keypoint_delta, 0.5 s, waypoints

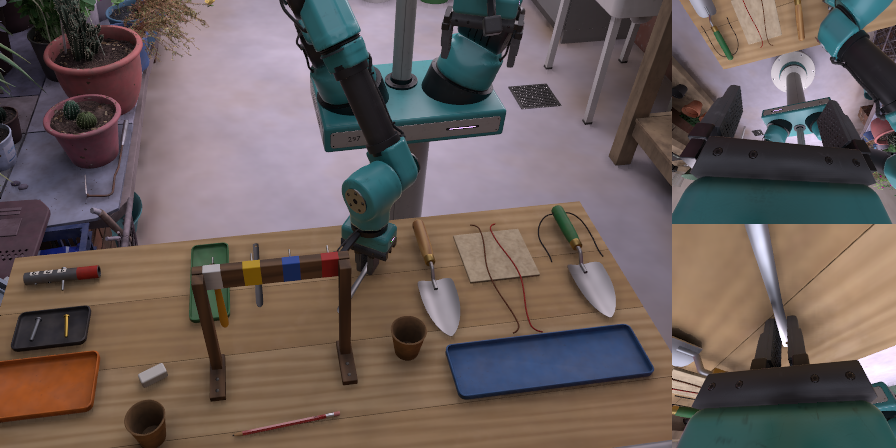R 54 952 883, 0 100 0, -89 0 45, 12. L 226 531 957, 0 100 0, -96 0 28, 94. Camera 1784, -1 69 72, 100 1 0

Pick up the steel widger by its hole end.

R500481500490500505510500495 L500500500
